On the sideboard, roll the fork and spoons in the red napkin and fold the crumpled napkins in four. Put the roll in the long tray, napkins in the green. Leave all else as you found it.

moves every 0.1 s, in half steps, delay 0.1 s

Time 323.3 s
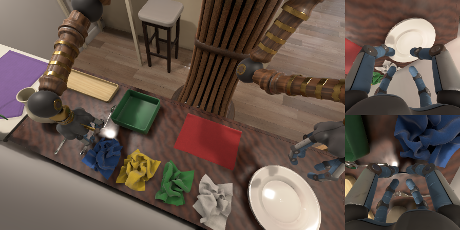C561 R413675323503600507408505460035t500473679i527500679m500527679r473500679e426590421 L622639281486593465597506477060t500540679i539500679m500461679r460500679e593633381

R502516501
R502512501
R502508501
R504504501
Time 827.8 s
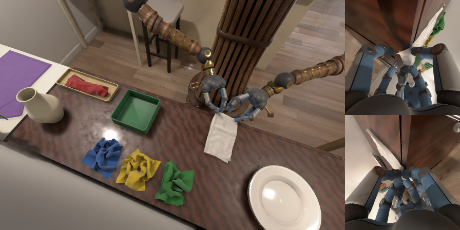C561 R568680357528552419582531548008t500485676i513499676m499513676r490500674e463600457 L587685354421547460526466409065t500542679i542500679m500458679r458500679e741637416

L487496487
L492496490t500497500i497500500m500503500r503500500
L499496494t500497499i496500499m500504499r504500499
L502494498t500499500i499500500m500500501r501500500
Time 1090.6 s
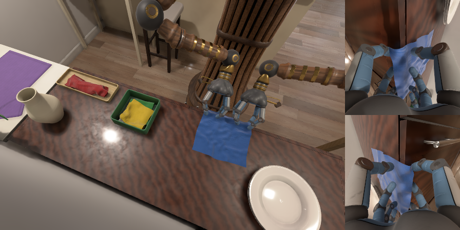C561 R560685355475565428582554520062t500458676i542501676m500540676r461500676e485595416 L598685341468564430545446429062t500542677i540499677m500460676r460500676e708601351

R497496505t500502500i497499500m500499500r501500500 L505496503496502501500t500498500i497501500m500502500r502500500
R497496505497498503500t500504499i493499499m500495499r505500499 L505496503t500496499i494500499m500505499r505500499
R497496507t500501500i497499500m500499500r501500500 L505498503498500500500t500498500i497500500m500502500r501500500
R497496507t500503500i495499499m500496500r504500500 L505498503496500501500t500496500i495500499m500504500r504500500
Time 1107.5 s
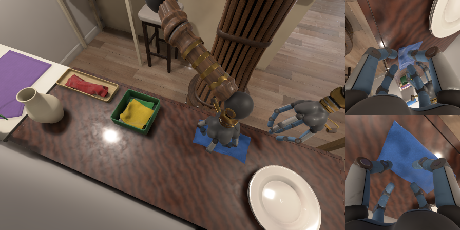C561 R554671315500600500586500448075t500452679i547500679m500547679r453500679e497565396 L618659320447583484530501405042t500531679i531500679m500469679r469500679e751576369

R516504507500524500500t500494500i506500500m500506500r494500500
R514504507500524500500t500497500i503500500m500503500r497500500
R515504505500524498500t500495500i506500500m500506500r494500500
R516504507500522498500t500498500i503500500m500503500r497500500
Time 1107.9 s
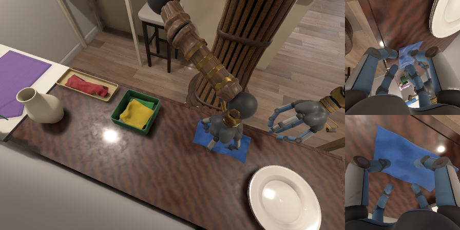C561 R558672316499600500573500431087t500446679i553500679m500553679r447500679e499566395 L619659320446583483530501405042t500531679i531500679m500469679r469500679e751576369

R516506507500522500500t500495500i506500500m500506500r494500500e513504493
R516506507500524500500t500497500i503500500m500503500r497500500
R516504507500524500500t500494500i506500500m500506500r494500500
R516504507500524500500t500497500i502500500m500503500r498500500
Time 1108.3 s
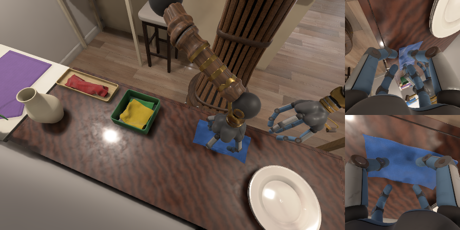C561 R562674317500600500559500419097t500441679i559500679m500558679r441500679e501567394 L619659320446583484530501405042t500531679i531500679m500469679r469500679e751576369

R516506507500524500500t500494500i506500500m500506500r494500500
R513506505500522500500t500498500i503500500m500503500r497500500
R509510504500516500500t500496500i505500500m500504500r495500500
R507512505498508500500r497500500e513508493
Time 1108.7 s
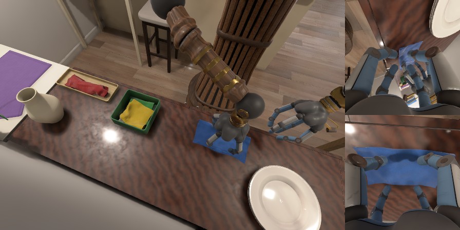C561 R566675318500600500543501410108t500436679i563500679m500563679r436500679e503568393 L619659320446583484530501405042t500531679i531500679m500469679r469500679e751576369

R503514503i502500500e509506496
R498514502e508510498
R499512504500500498500m500501500
R499510504
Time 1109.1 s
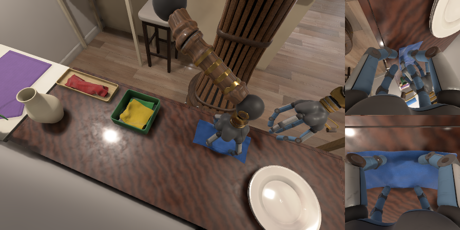C561 R566679318500600500540500408112t500434679i566500679m500565679r434500679e504570393 L619659320446583484530501405042t500531679i531500679m500469679r469500679e751576369

R498508502500500500500
R500506502
R500502502
R498502502
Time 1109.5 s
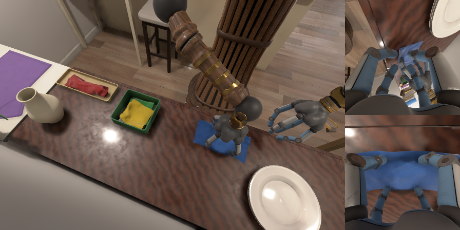C561 R567681318500600500539500408112t500434679i566500679m500565679r434500679e504571393 L619659320446583484530501405042t500531679i531500679m500469679r469500679e751576369

hold
Rm500502500
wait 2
Rr500501501
Rm500502501
L497500503
hold
Rr499502500
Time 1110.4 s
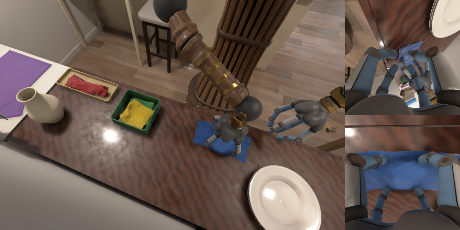C561 R567681318500600500539500408113t500434679i566500679m500566679r434499679e504571393 L619659320446583484530501405042t500531679i531500679m500469679r469500679e751576369

hold
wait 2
R499502504502498500500
R499502504502494500500
R499504504502486500500
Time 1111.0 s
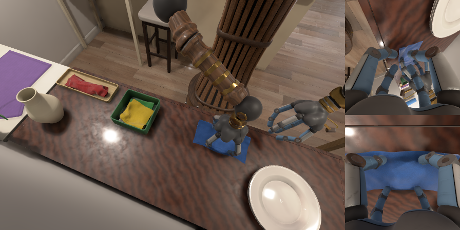C561 R566681318500600500540500408113t500434679i566500679m500566679r434501679e504571393 L619659320446583484530501405042t500531679i531500679m500469679r469500679e751577369

R499504504500480500500
R499502504500476500500r499500500
R499502504502474500500
R499502504502472500500e509498494
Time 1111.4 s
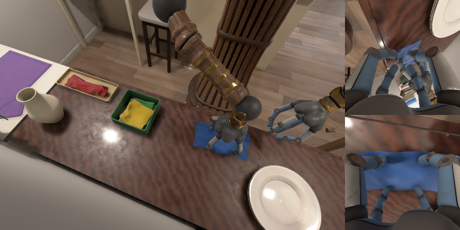C561 R566681318500600499554499416114t500434679i566501679m499567679r433500679e504571393 L619659320446583484530501405042t500531679i531500679m500469679r469500679e751577369

R497502505502470502500m502500500
R499502504502472502500
R499502504502472500500m502499500r500500501
R497502505502472500500
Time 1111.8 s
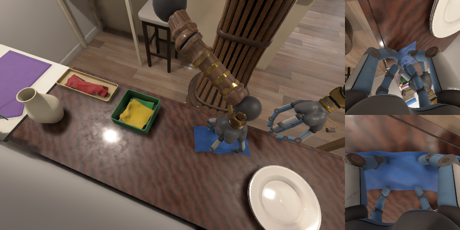C561 R566681318500600499570499429114t500434679i566500679m499567679r433500679e504570393 L619659320446583484530501405042t500531679i531500679m500469679r469500679e751577369

R499502504500472500500 L498498502
R499504504500470500500m501499500r500501500
R499502504502470502500e509502496
R499502504502472502500r500502500
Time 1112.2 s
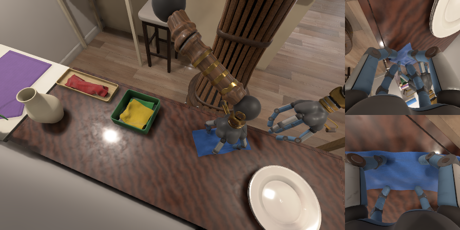C561 R566681318500600499583499444113t500434679i566501679m500567679r434499679e503571394 L619659320446583484530501405042t500531679i531500679m500469679r469500679e751577369

R499504504502472500500
R497502507500472500500
R497502507500472500500e505500497
R499502504502472500500
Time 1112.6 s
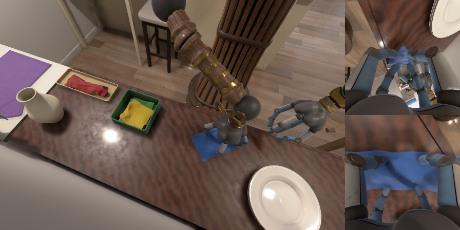C561 R566681319500600499594499465113t500434679i566501679m500566679r434500679e503570394 L619659320446583484530501405042t500531679i531500679m500469679r469500679e751577369

R499502504500472502500i501499500
R499502506500472502500
R499502506502472500500
R499502506500470500500
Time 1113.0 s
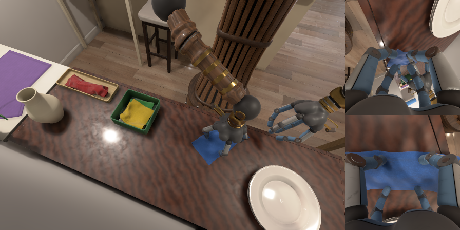C561 R566681319500600500599500485112t500434679i566500679m500566679r434501679e503570393 L619659320446583484530501405042t500531679i531500679m500469679r469500679e751577369

R499502506500470502500e507500496
R500502508500472502500
R500502508500472500500m500501500
R500502508500472500500
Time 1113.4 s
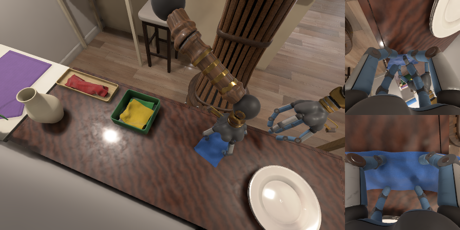C561 R566681320500600499600500507112t500434679i566500679m500566679r434501679e503569394 L619659320446583484530501405042t500531679i531500679m500469679r469500679e751577369

R500502508500472502500e507500496
R500502508500472502500r499500499e509498494
R500502510500472500500e507500494
R503502516500478500500m501500501
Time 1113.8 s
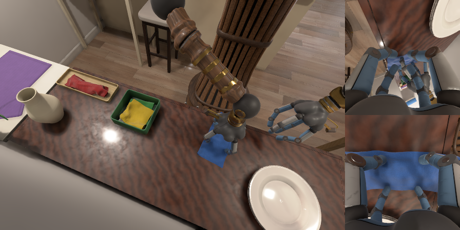C561 R566681321500600500597500525113t500434679i566500679m499566678r434500679e502569394 L619659320446583484530501405042t500531679i531500679m500469679r469500679e751577369

R504502520500484502500
R504502518500488502500i500500501r501500501
R503502514
Rm502502501
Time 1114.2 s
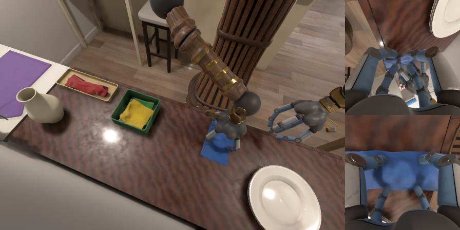C561 R567681323500600500592500538112t500434679i566500679m499565679r433500678e502568394 L619659320446583484530501405042t500531679i531500679m500469679r469500679e751577369

R499502504500498500500
Ri501501500m502503501r500499500
hold
R499502504
R499498504 L499498504
R499492504 L498500509498500502500m500499500
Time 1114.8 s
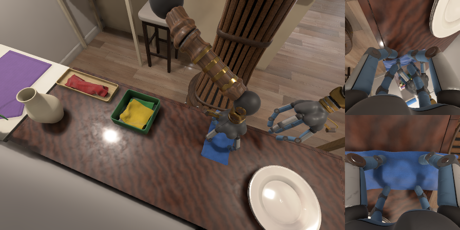C561 R567681324501600500592499539112t500434679i566500679m500566679r434500679e501568394 L619659320446583484530501405042t500531679i531500679m500469679r469500679e751577369

R499482504m501502500 L497502515497502503500
R499476506498500500500t500502500i498500500m499498499r502500500 L496504519495502503500
R499478515494500499500t500503500i495500499m499494499r505500499 L493506524493502506500
R498480521487498497500t500502500i498500500m499498499r502500500 L492508528493502506500t500501500i502500500m500499500r498500500
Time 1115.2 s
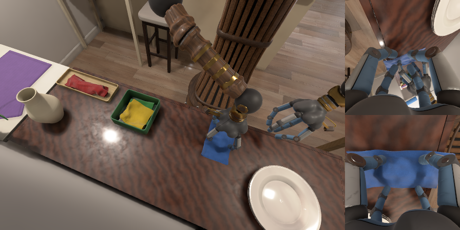C561 R567678324500600500592500539114t500434679i566500679m501567679r434500679e500566395 L618660322444581482530499404043t500531679i531500679m500469679r469500679e752579371

R500482527483496496500i498500500m499499500r501500500e464482522 L491510533491502506500
R501484533483496496500t500504499i494500499m500494499r506500499 L491510535492502508500t500502500m500499500
R502486534482498494500t500502500i498500500m500498500r502500500 L493510532492502508500
R502488534480498494500t500504500i495500500m500495500r505500500 L493510532492502508500
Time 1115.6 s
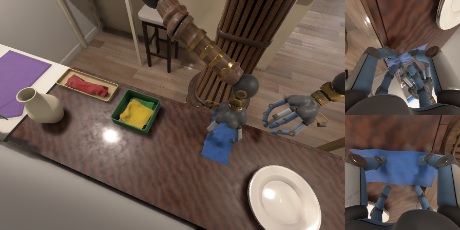C561 R568674329503599488591502541107t500437678i562500679m500563679r438500679e492562400 L616662329440577478528495404045t500532679i533500679m500468679r467500679e755587378

R502488534480496494500t500504501i496500501m500496501r504500501 L491510533492502508500
R502488534480496494500t500504500 L491510533491502506500t500501500i501500500m500499500r499500500
R501488533480496494500t500505500i495500500m500495500r505500500 L493510532491502506500
R501488533482496492500t500505500i495500500m500494500r505500500e465508536 L493510534492502508500i501500500m500498500r499500500
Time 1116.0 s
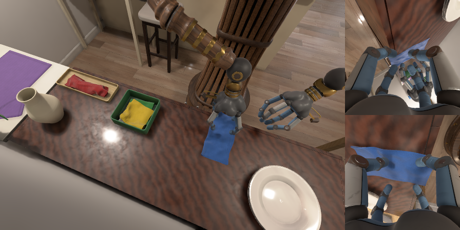C561 R568671336508596473590505543096t500442679i557500679m500558679r443500679e483562408 L615665335435572474527490404047t500533679i533500679m500467679r467500679e757596386

R502486534482498494500i495500500m500494500r505500500 L491512533492502508500i501500500
R502488534480498494500t500504500i495500500m500495500r505500500 L491512533492502508500
R501490533480496494500t500505500i495500500m500495500r505500500 L489512531491502506500
R501488533480496494500t500505500i495500500m500495500r505500500 L486514528491502506500
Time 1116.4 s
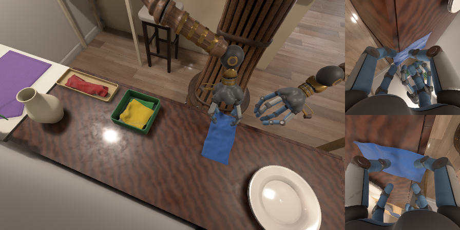C561 R569668342512591461590507544086t500447679i552500679m500552679r448500679e475565417 L613667341431567471526486405049t500534679i534500679m500466679r466500679e759604396

R503490532480498494500t500505500i495500500m500495500r505500500 L483518526491502506500
R504496534480498494500t500505500i495500500m500495500r505500500 L484520522491502504500
R506504536478494495500t500505500i496500500m500496500r504500500 L484520520491502504500
R508512537477492497500t500501500i497500499m500497499r503500499 L482520522491500506500
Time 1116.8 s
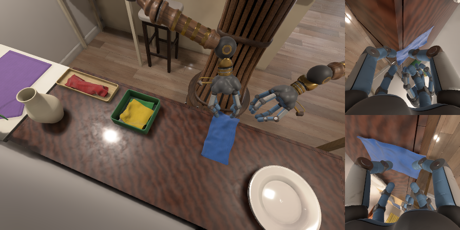C561 R570666349517583447589510545072t500454679i545500679m500546679r454500679e468573427 L609671347428561467525479405049t500534679i534500679m500465679r466500679e758613404

R510520537475492497500t500504499i492500498m500492498r508500498 L482520522491500506500
R512524536473492498500t500504500i495500500m500495500r504500500 L482520520491502504500
R512528536473492498500r503500501 L481520517493502504500
R512528536475492497500t500503501i497500501m500497501r502500501 L480520513493500504500
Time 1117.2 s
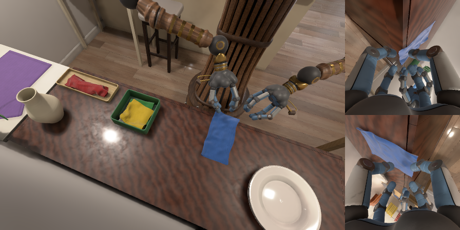C561 R572670356523571433586517548061t500459678i539500678m500539678r461500678e465589442 L605676351425555464526474407049t500534679i534500679m500465679r466500679e755621413

R514528534475492497500t500504500i496500500m500496500r504500500 L483518508
R512530528475492499500t500505500r504500500 L485514505496500501500
R508530517482494500500t500502499i496500499m500496499r504500499 L486512503e483520508
R503528503488498501500t500505498i492500497m500492497r508500497 L486512501498500502500
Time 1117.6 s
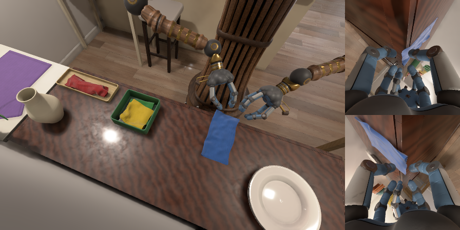C561 R575675362528558424584524549054t500463679i536500679m500536679r463500679e465606459 L602679353424552462526471408049t500534679i534500679m500465679r466500679e751627417

R502524498492500502500t500501500i499500500m500499500r501500500 L490510500
R501520496497500503500t500503500i497500499m500497499r504500499 L492508502e493504489
R500512498t500505499i494500498m500494498r506500498 L494506501498500500500e496498482
R500506498498500500500t500499501i503500501m500503501r497500501 Le498496484
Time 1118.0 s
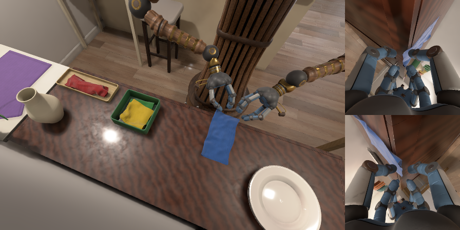C561 R576681363528552419582530548046t500466678i531500677m500532677r468500677e468612464 L599682353423551461526470408049t500534679i534500679m500465679r466500679e749630417

R500502500m500505502 L498500502
hold
L500498502
hold
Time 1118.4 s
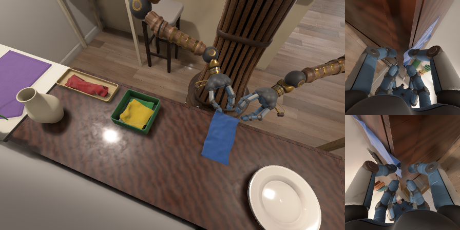C561 R576682362528551419582531548049t500466679i534500678m500534679r466500678e468613465 L598683353423551461526469408049t500534679i534500679m500465679r466500679e749629416

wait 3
R500500500
hold
hold
R500498502
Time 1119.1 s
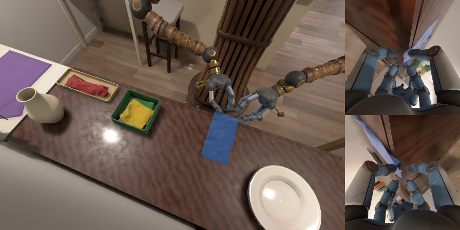C561 R576683362528551419582530548049t500466679i534500678m500534679r465500678e468613464 L598683353423551461526469408049t500534679i534500679m500465679r466500679e749629416

hold
R500498500t500499500i502500500m500501500r499500500
R499496496
R496494491t500497500i503500500m500503500r497500500
R495494485
R494494483
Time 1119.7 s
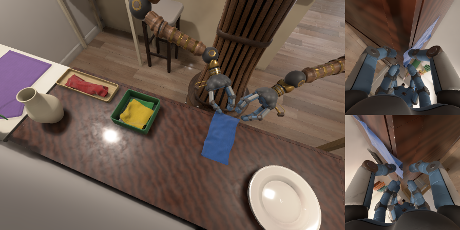C561 R575682360528551419582530548052t500464679i536500678m500536679r464500678e468613463 L598683353423551461526469408049t500534679i534500679m500465679r466500679e749629416

R492496483
R490498484
R493498485
R495498487
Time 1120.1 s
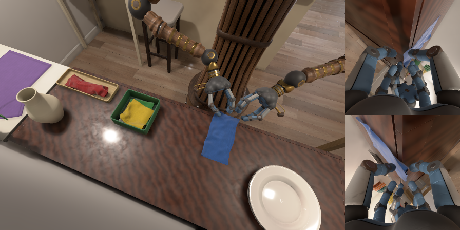C561 R573681356528551419582530548055t500462679i537500678m500537679r462500678e468611461 L598683353423551461526469408049t500534679i534500679m500465679r466500679e749629416

R496498491
R497500497t500501500m500499500r501500500
R496500501t500505498i495500498m500494498r505500498
Rt500502500i499500500m500498500r501500500
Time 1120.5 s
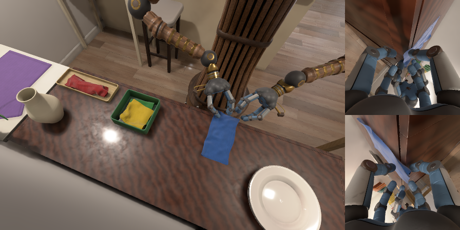C561 R573681354528551419582530548055t500463679i537500678m500537679r462500678e468610460 L598683353423551461526469408049t500534679i534500679m500465679r466500679e749629416

R497498505t500503501i497500501m500497501r503500501
Rt500503501m500497501
R498500502t500504500i496499500m500496500r504500500
R498500502t500505500i495499500m500494500r505500500
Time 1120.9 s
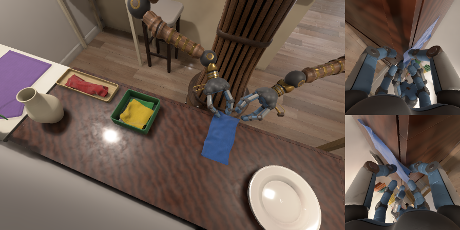C561 R572681354528551419582530548046t500468679i534501679m500533679r466500679e467610460 L598683353423551461526469408049t500534679i534500679m500465679r466500679e749629416

R497500505i495499500m500496500r505500500
R497500505t500505500i495499500m500495500r505500500
R497500505i495500500r505500500
R495500505t500504498i495500498m500495498r505500498
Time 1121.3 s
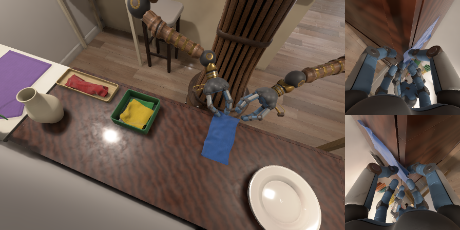C561 R571682355528551419582530548035t500473679i529500679m500527679r472500679e467610461 L598683353423551461526469408049t500534679i534500679m500465679r466500679e749629416

R495500507t500507497i491500496m500490496r509500496
R495502507t500507497i491500496m500490496r509500496
R494502510t500502502i499500502m500498502r502500502
R495502507i501500503
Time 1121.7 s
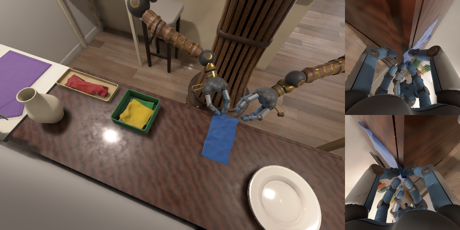C561 R570682356528551419582530548018t500480676i520500676m500518676r481500676e467610463 L598683353423551461526469408049t500534679i534500679m500465679r466500679e749629416

Rt500497502i503500503m500505503r496500503
Rt500503498i496500498m500496498r504500498
Rt500507496i491500495m500490495r510500495
Rt500508497i489500495m500488495r511500495
